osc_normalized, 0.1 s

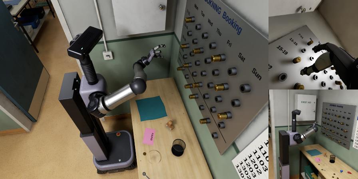R 530 150 1319, 100 4 -5, 5 -2 100, 75, tips 13 -5 104, 20 83 105, 5 83 105, -8 34 56. Base. Camera 279 -757 1994, 2 66 -75, 99 -12 -7

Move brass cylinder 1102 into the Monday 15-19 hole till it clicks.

done
